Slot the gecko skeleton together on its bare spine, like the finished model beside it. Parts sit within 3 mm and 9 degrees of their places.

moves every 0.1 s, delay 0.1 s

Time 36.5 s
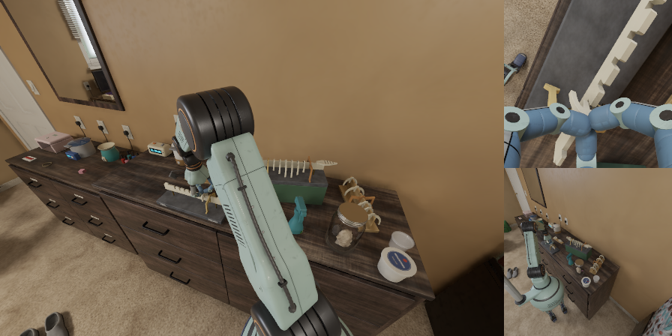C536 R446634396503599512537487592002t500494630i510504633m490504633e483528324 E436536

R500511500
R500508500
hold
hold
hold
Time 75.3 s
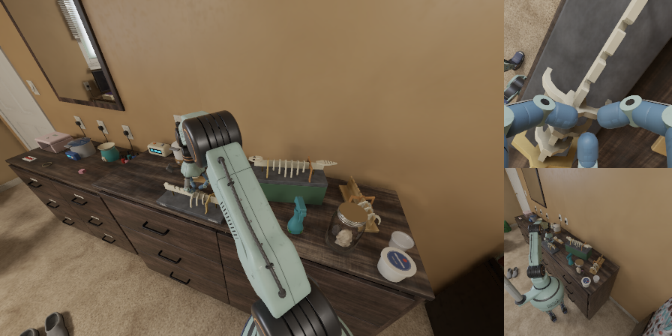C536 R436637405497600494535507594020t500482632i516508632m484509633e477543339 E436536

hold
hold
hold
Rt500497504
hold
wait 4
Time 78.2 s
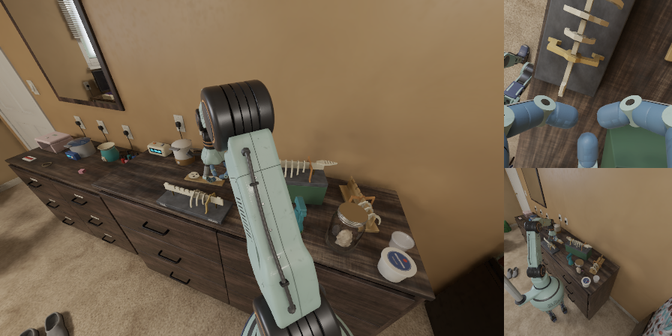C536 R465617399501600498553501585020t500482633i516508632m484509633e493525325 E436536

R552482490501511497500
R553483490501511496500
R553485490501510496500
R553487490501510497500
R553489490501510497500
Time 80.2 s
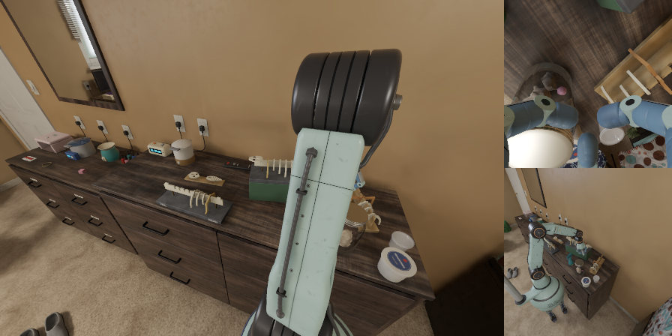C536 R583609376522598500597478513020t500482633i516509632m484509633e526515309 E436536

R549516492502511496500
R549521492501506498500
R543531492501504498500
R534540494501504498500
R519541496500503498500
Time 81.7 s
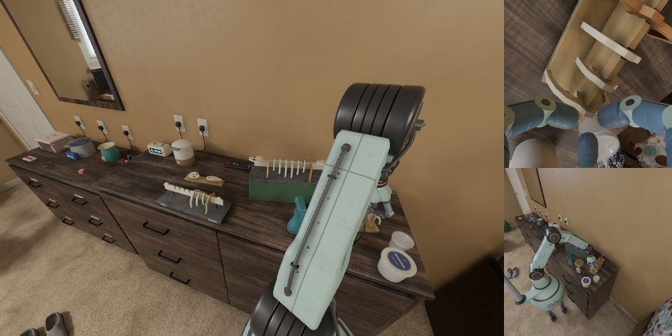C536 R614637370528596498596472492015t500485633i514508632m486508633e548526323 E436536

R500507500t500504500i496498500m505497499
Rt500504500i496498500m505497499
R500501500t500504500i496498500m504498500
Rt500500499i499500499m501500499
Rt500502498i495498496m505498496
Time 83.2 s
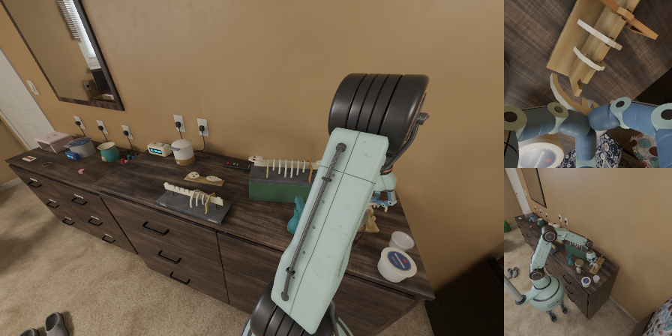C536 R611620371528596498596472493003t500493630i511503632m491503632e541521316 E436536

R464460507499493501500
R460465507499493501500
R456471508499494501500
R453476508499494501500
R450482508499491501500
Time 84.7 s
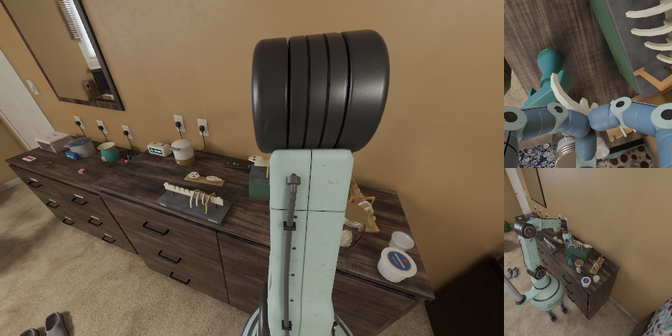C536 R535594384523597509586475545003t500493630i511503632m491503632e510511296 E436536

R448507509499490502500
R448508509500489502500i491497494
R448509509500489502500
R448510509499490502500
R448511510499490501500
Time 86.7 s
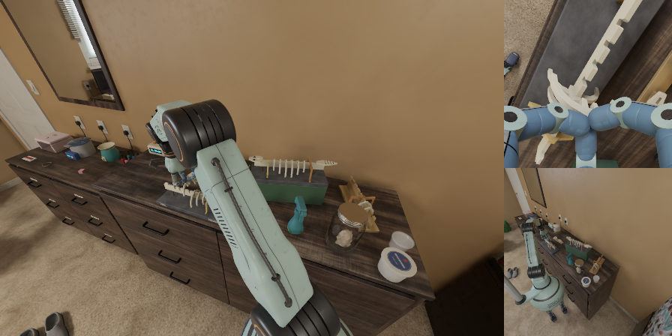C536 R429624402507598516535483592002t500493629i511503632m491503632e474535328 E436536

hold
hold
hold
R501502501
R501504502499499499500
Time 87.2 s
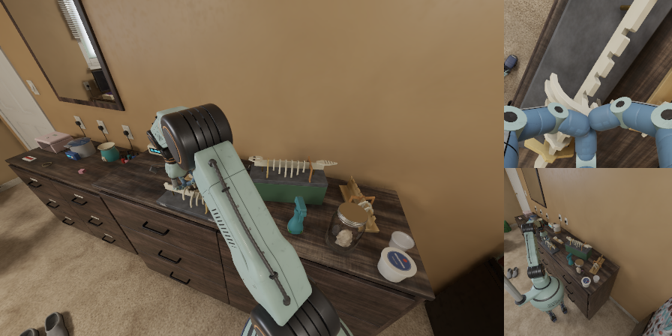C536 R428629402507598516535483592002t500493629i511503632m491503632e473537329 E436536

R501505501
R501506500
R501508500
R500510500
R500510500
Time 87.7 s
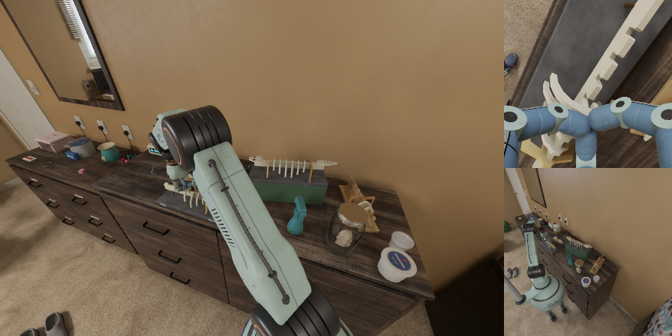C536 R428632403508599515534483593002t500493629i511503632m491503632e472538330 E436536

R500511500
R500512500
R500511500
R500508500
hold
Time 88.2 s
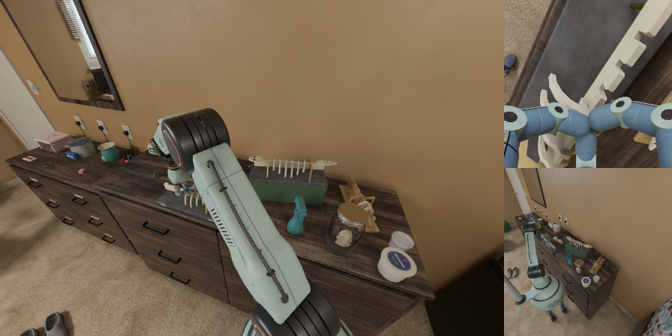C536 R428637403508599515534483593002t500493629i511503632m491503632e471540331 E436536

hold
hold
Rt500501499i495499497m505498497
Rt500500499i499500500m501500500
Rt500498500i502501500m498501500
Rt500496500i504502500m496502500
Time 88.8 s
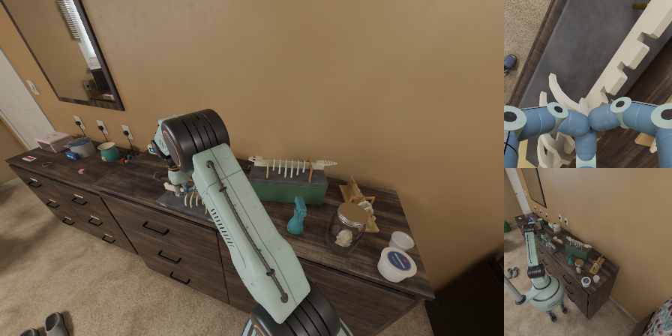C536 R428638403508599515534483593003t500493629i511503632m491503633e471540331 E436536

Rt500493501i506504500m493504500
Rt500493502i504504500m495504500
Rt500494503i502503501m496504501
Rm497504501
R500499500
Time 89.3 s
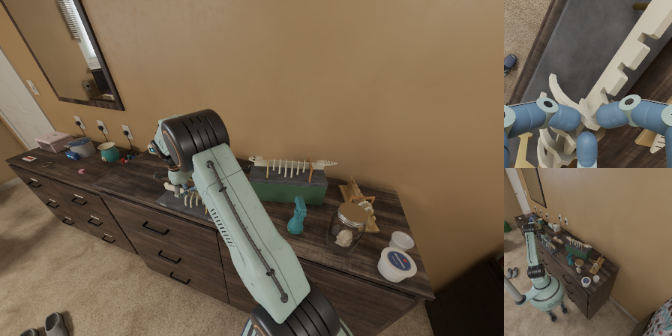C536 R428638403508599515534483593018t500484632i516508632m485508632e471540331 E436536

R500497500i500501500
R502494504
R505490512m501499500
R505495515
R503505511
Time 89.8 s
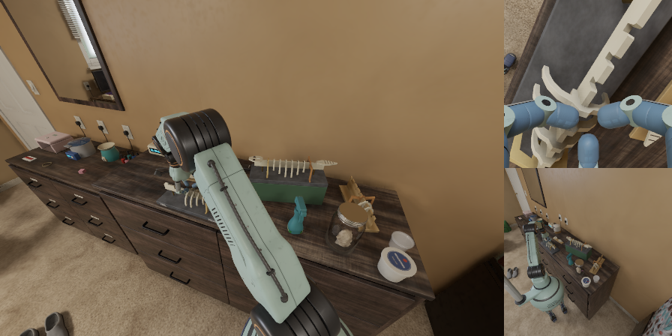C536 R429635406508599515534483593020t500483633i516509633m484510633e472540332 E436536

R501509504
R500506500
R500504500t500498502
Rt500497503
Rt500496503
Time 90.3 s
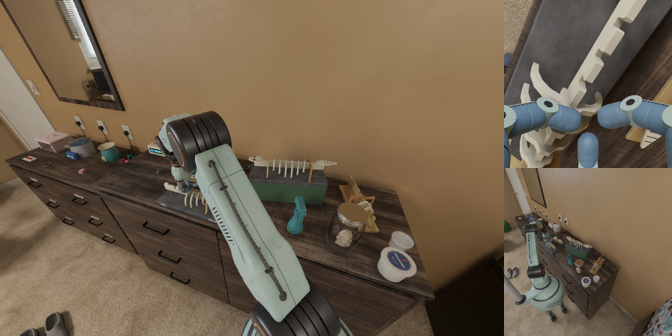C536 R430637408507599515534483593018t500485630i516509633m485509633e472542334 E436536

Rt500496504
Rt500495504
Rt500495505
hold
Rt500494505
Rt500494505
hold
Rt500493505
hold
Rt500493505
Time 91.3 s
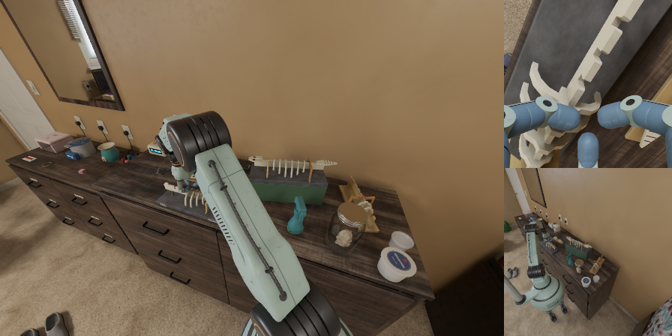C536 R430636408507599515534483593019t500484631i516509633m485509633e472542334 E436536

Rt500493506
R500497499
R501485499
R509475498500502500500
R522470495500504500500t500503498
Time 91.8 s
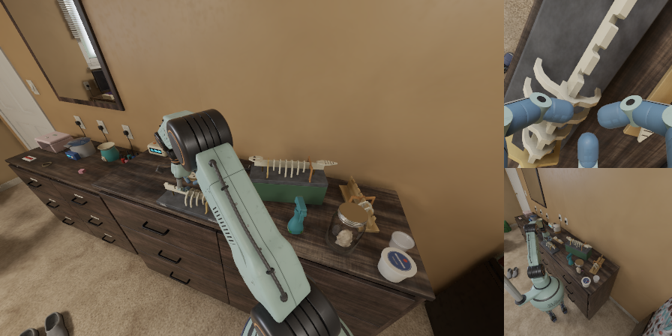C536 R431632408508599515534483593023t500477637i516509633m485509633e473541333 E436536

R536473492501507499500t500505496
R544480490501510499500t500505496
R548484489500511499500
R550486489500510499500
R550487489501510498500
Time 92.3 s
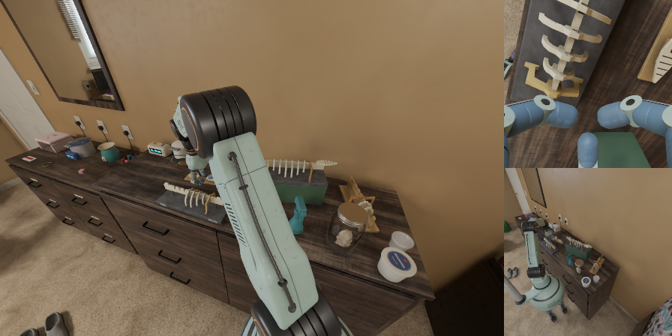C536 R452620403510598515548482586020t500482633i516509633m485509633e484528325 E436536

R550486488501511498500
R551486488500511498500
R551487489500510499500
R550488490500510499500
R551488490500511498500
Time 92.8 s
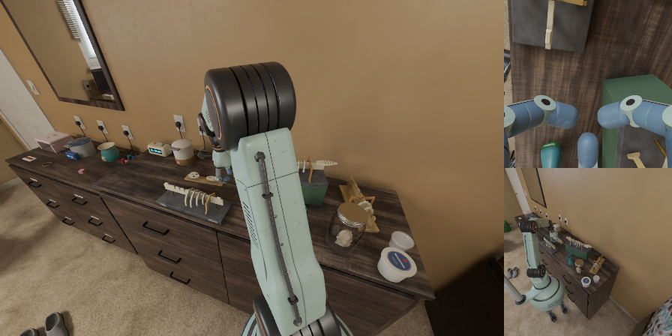C536 R483612396515598513565480574020t500482633i516509633m485509633e498517312 E436536

R551489490500511498500
R551491490501510499500
R551492491501510499500
R552492491500511498500
R553494492500511498500
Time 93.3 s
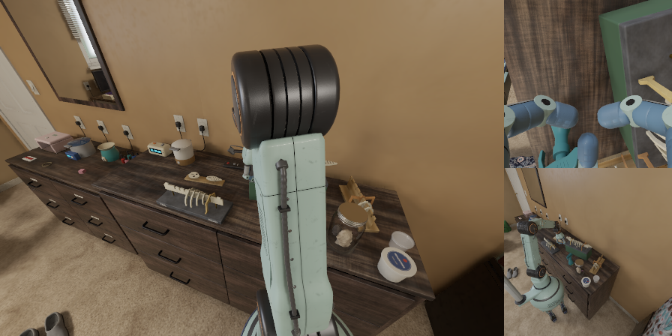C536 R508608391518598512577479561020t500482633i516509633m485509633e505514305 E436536

R553496493501511498500
R553497493501511498500
R552498493500510498500
R553499494500510499500
R553500495501511499500
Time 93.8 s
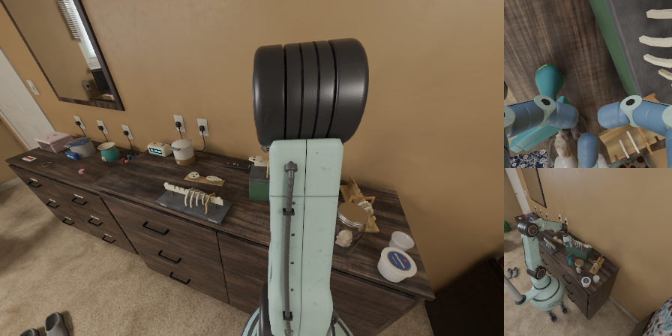C536 R540606386522597508588477542020t500482633i516509633m485509633e512512303 E436536

R554500494501511498500
R554500494500511498500
R552501495501511498500
R553502496501512498500
R553505497501513498500
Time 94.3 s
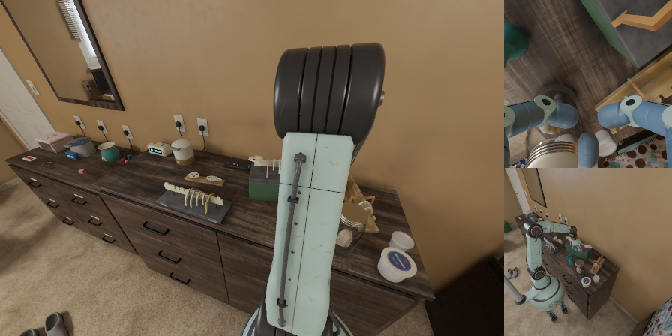C536 R566606383525597505594475525020t500482633i516509633m485509633e518513306 E436536

R553508499501514498500
R552511500501512498500
R551514501500509498500
R550518503500507498500
R548523506501506499500
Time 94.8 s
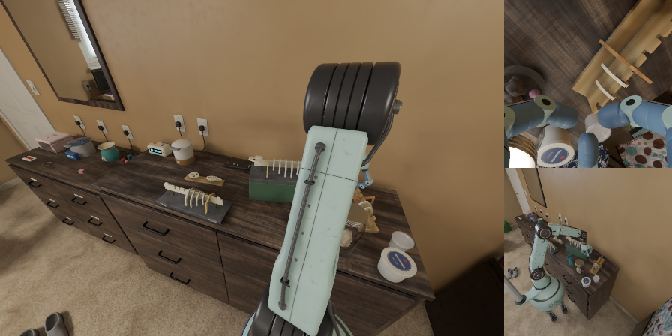C536 R595611383527596500596473504020t500482633i516509633m485509633e531518316 E436536

R544529508501507499500
R538535509501507498500
R528537507501505498500
R514535504
R504525502
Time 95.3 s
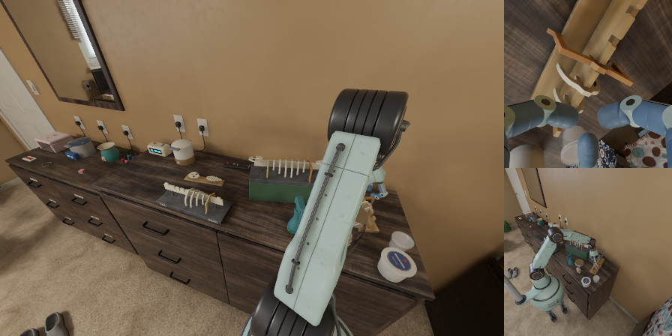C536 R615628386528596498596471493020t500482633i516509633m485509633e546529327 E436536

R500512501500500500500
hold
hold
hold
R500506500
R499513500t500505500i496498500m504497500
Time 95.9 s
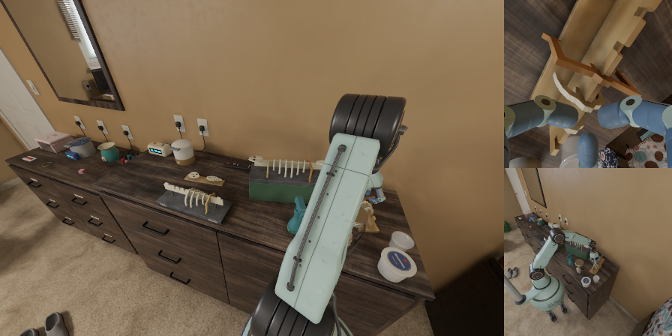C536 R615634387529596498596471493020t500482633i516509633m485509633e549532330 E436536

R499515501
R500513500t500505500i496498500m504498500
R500508499t500505500i495498500m505498500
Rt500505500i496498500m505498500
R500501500t500504500i496497500m504497500
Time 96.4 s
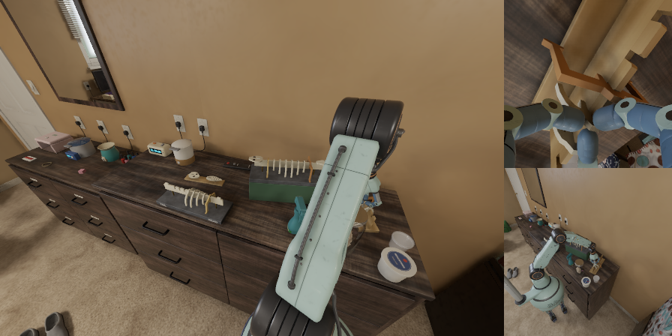C536 R615639387528596498596471493008t500489633i511507633m489506633e550534332 E436536

Rt500500499i499499499m501499499
Rt500502497i496498496m504497496
Rt500505496i493496494m508496494
R500499500t500506496i490495493m510495493
R500491500t500505498
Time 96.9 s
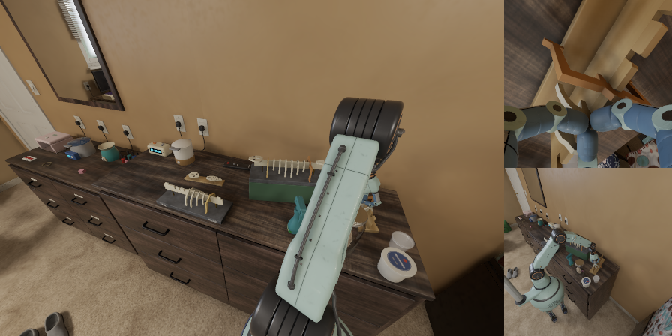C536 R615639387529596498596471493004t500492631i510505632m490505633e550534332 E436536

R500481500t500503498m510496493
R500474500i490498493m510497493
R498469500
R489463502500498500500
R477458503500496500500
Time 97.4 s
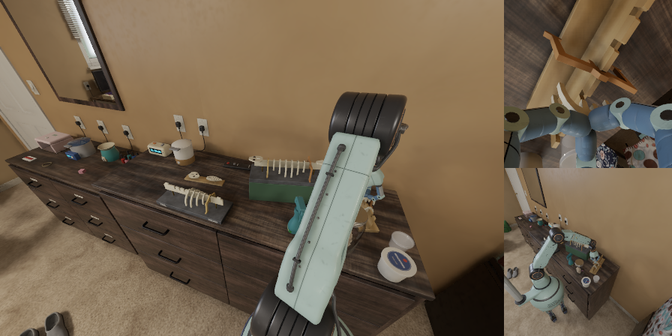C536 R614627387529596498596471493002t500494630i510504632m490504632e545528327 E436536

R465463503499494500500
R456470503499493501500
R450477503499493501500
R448482503500494501500
R447486502500492501500
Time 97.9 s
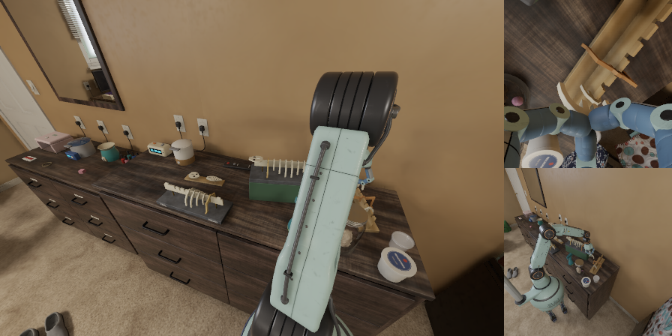C536 R595611388528596501596472503002t500494630i510504632m490504632e533520320 E436536

R446490502499489501500
R446493502499487502500
R445496501499486502500m511498493
R445498500499487502500
R445499501499489502500
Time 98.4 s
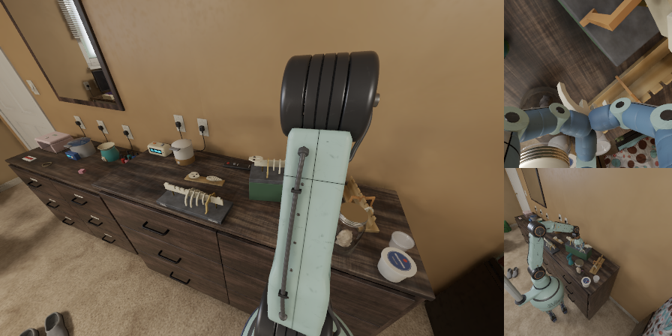C536 R563606389526596506593473526002t500494630i510504632m490504632e518514309 E436536

R445500501499489501500i489499493
R445500501499489501500
R445500501499490502500i490497493m510496493
R445500501499490502500
R446500501499490502500
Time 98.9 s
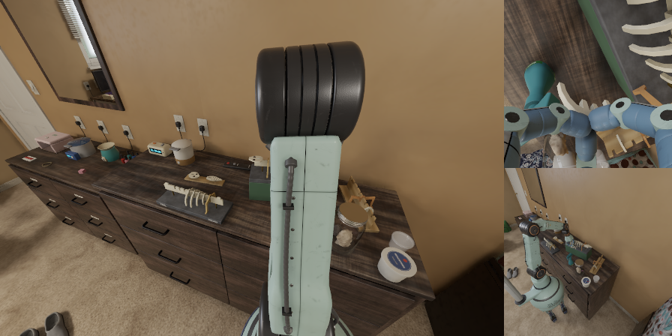C536 R535605390524597509587474543002t500494630i510504632m490504632e511513304 E436536

R446501501500490502500
R444501501500489502500
R445501501499489502500
R446502503499488501500
R446503504499488501500
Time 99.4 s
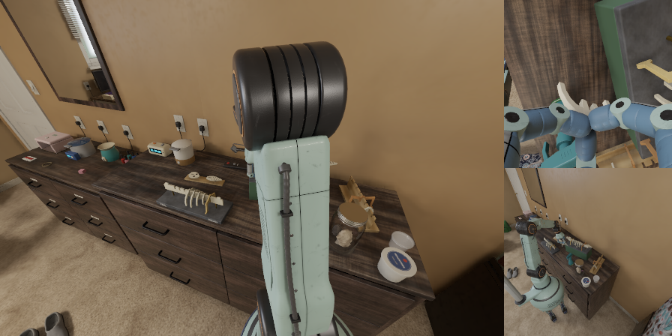C536 R505606390520597513577477559002t500494630i510504632m490504632e505513303 E436536

R446504505499488502500
R445505506499489502500
R446507507500490502500
R446508508500491502500
R447510509500491501500
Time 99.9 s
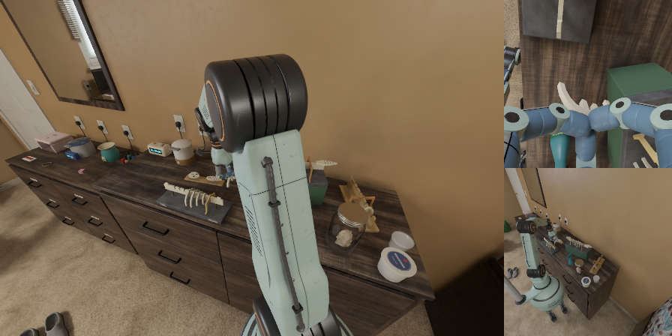C536 R475608393516598515563478575002t500494630i510504632m490504632e497516309 E436536

R447511510499491501500
R447512512499490502500
R448513512500490502500
R448513513500490502500
R450514513500490501500
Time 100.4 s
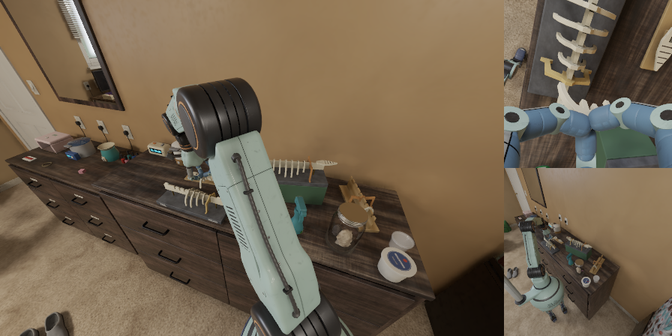C536 R443615399511598516548480586002t500494630i510504632m490504632e481528322 E436536

R454517512500490501500
R459521510500490502500
R472525507500494502500
R485527504
R495518502
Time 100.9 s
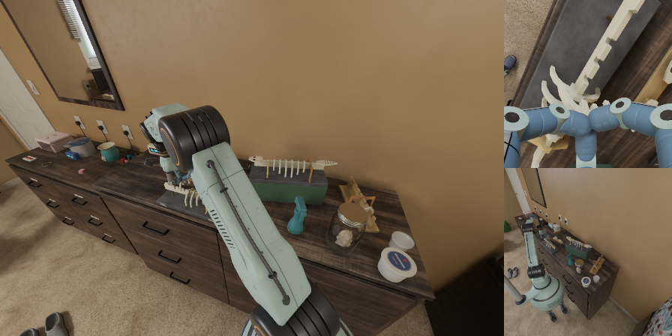C536 R423624404507598517535482592002t500494630i510504632m490504632e471538329 E436536

hold
R500500500
hold
hold
R500502499503500498500
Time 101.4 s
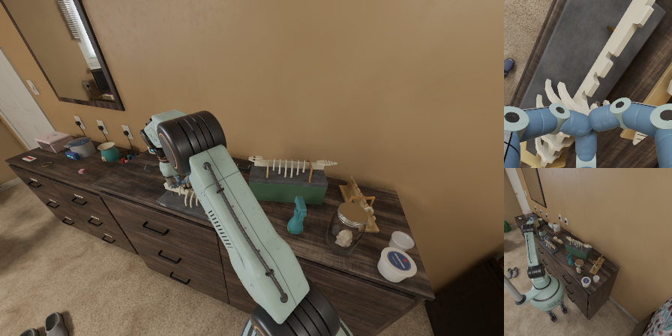C536 R422629405507598517535482592002t500494630i510504632m490504632e469541331 E436536

R500505499505499497500
R500506499
R501506500501500499500
R501508500
R500510500
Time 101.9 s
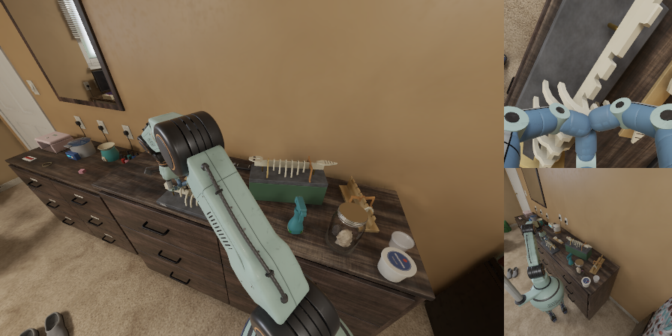C536 R422632404510597521534476591002t500494630i510504632m490504632e468541330 E436536

R499510500
R500511500
R500513500
R500513500i490497494
R501509500t500503499m510497494
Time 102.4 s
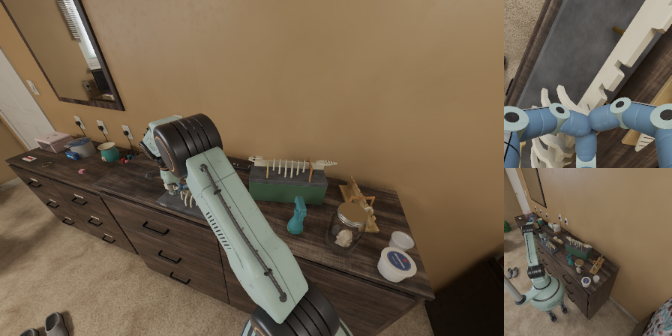C536 R421636405510597522534476591002t500494630i510503632m490504632e467542331 E436536

hold
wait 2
Rt500501499i495498497m505498497
Rt500499500i499500500m501500500
Rt500498500i502501500m498501500
Rt500496500i504502500m496502500
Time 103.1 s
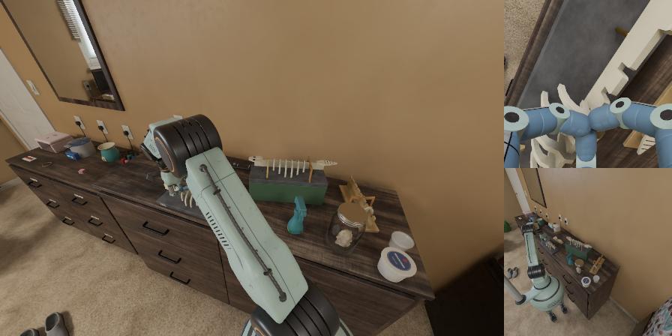C536 R422637404510597522534476591002t500494630i510503632m490504632e467542331 E436536

Rt500491501i507505500m493504500
Rt500491502i504504500m495504500
hold
Rm498503500
Rt500499501m499502501
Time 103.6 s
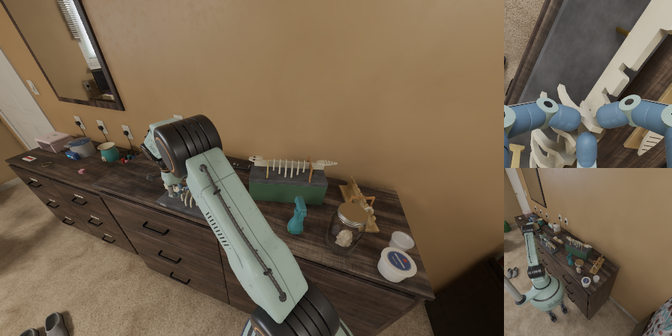C536 R422638404510597522534476591018t500484631i515508632m485508632e467543331 E436536

R500499500t500499501
R500494501m500500501
R501486503
R503487509i500501500m501499500
R506495516
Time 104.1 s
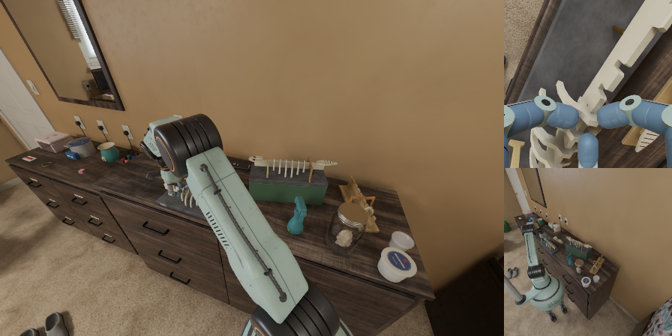C536 R422635405510597522534476591020t500482633i515508632m484509633e468542331 E436536

R506505515
R502510508
R500510501
hold
Rt500498502
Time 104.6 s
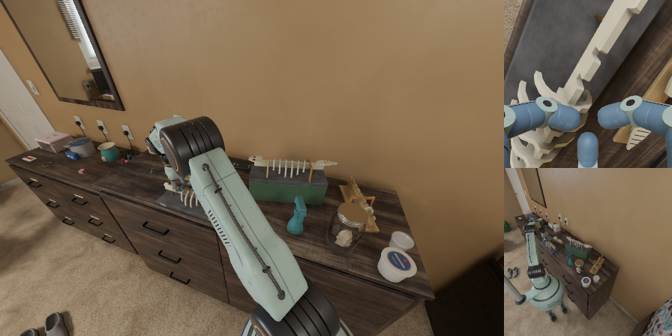C536 R424636410510597521534477591018t500484631i515509632m485509633e468544334 E436536

Rt500497503
hold
R501496501t500496504
R502482501
R510472498500502500500
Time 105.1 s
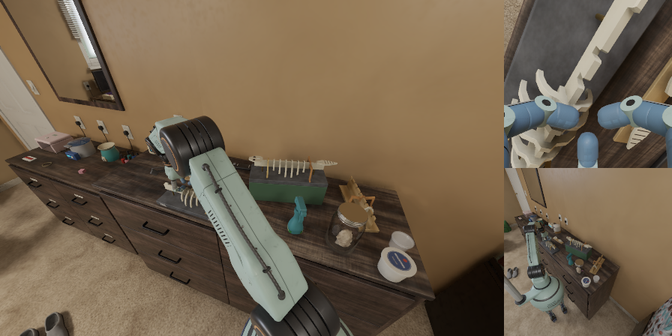C536 R424635410510597521534477591020t500482633i515509632m485509633e468544333 E436536

R523469493501504500500t500501499
R536474489501507500500
R545481487500509499500
R550485487500510499500
R550487487500511499500
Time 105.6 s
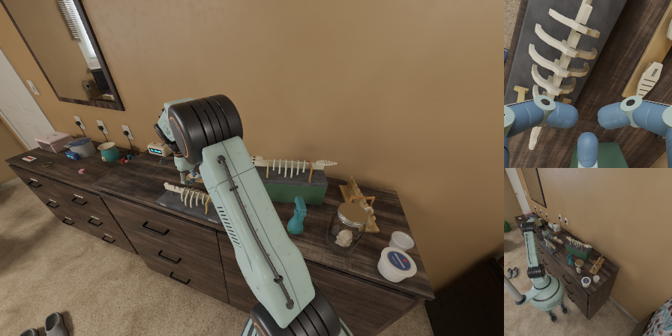C536 R441621405512597521544476587020t500482633i515509632m485509633e478532326 E436536

R550487486500511499500
R551487486500510499500
R551487486500510499500
R551487486499511499500
R551487487499511499500
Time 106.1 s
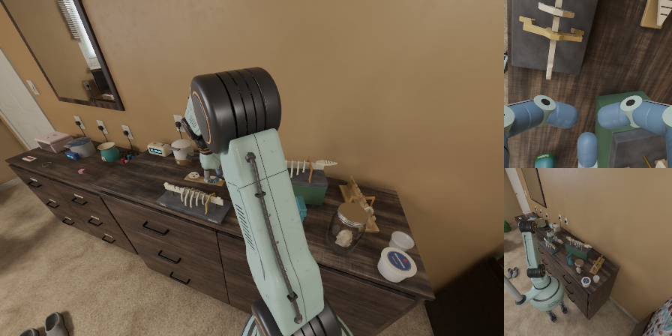C536 R472614397517597519561475575020t500482633i515509632m485509633e494519313 E436536

R552488487500510499500
R552489488500510499500
R552490490500511499500
R553492491500511499500
R554493492500511499500
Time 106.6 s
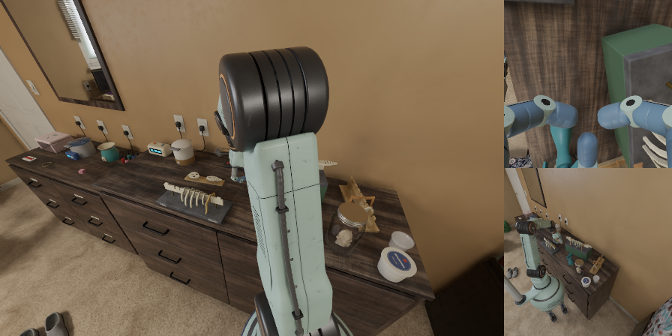C536 R497608391520597516573475563020t500482633i515509632m485509633e502514305 E436536

R554494493500510499500
R554495494500510499500
R554497495500511499500
R554498497500511499500
R555499498500510499500
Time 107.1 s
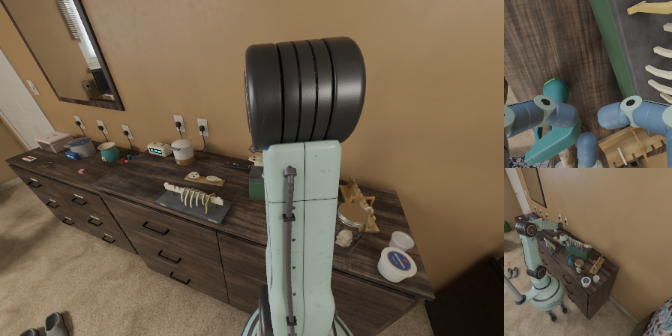C536 R527606387523597511584474547020t500482633i515509632m485509633e509512300 E436536

R554500499501510499500
R555501498501511498500
R554502498500511498500
R555504498500512499500
R554507497500513499500
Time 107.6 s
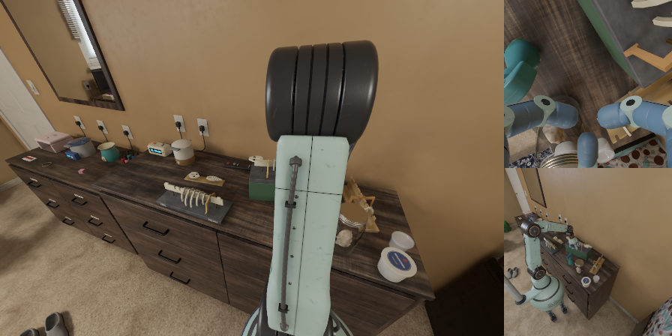C536 R556606386526596507592474529020t500482633i515509632m485509633e515513305 E436536

R554509496500512499500
R553511496501510499500
R552513495501509498500
R552515495500508498500
R551518494500508499500
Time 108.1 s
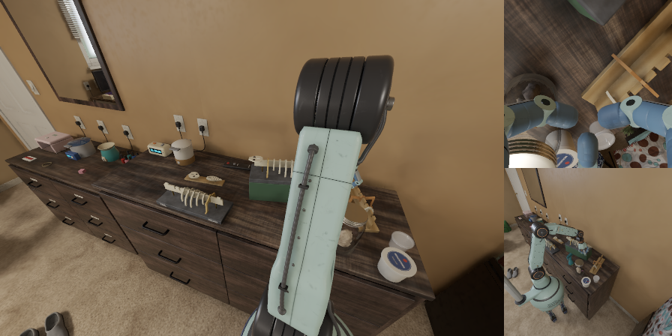C536 R586612383527596502596473510020t500482633i515509632m485509633e526516313 E436536

R550520494500508499500
R547524494501509499500
R544529493501509499500
R533532495500507499500
R518532497
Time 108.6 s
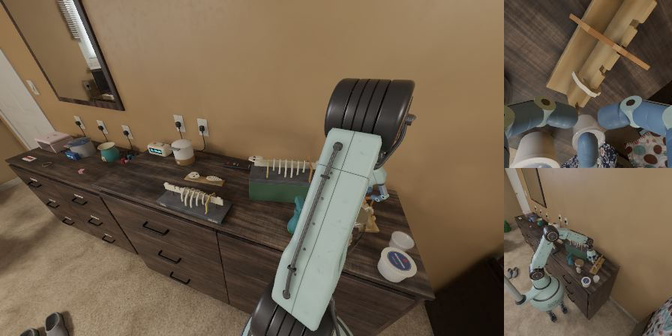C536 R612627379527596498596473493020t500482633i515509632m485509633e545526324 E436536

R507524499
R502511500
R500503500
hold
hold
R499507500
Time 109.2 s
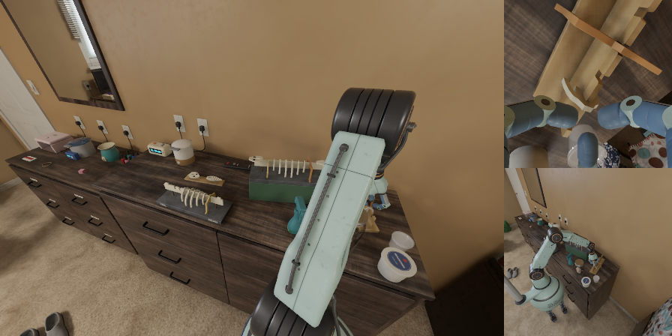C536 R615633379528596498596472493020t500482633i515509632m485509633e548528326 E436536

R499514500501501500500t500505499i496498500m505497499
R499516500
R500513500t500505500i496498500m505498500
R500507500t500504500i496497500m504498500
Rt500504500i496497500m504498500
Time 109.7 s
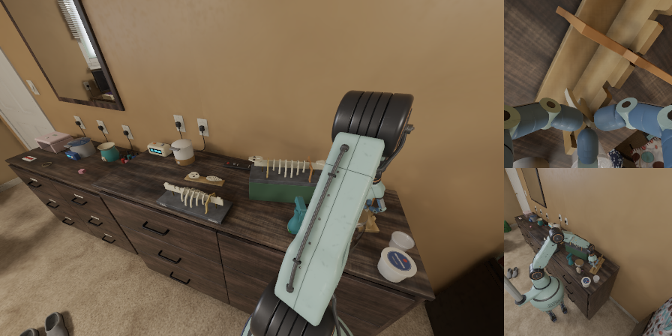C536 R614639379528596498596472492010t500487632i512507632m489506632e549530328 E436536

Rt500504500i496497500m504497500
Rt500504500i500501500m500500499
Rt500499500i498500499m502499499
Rt500501498i495497496m505497496
R501499500t500501498i494496496m506497496
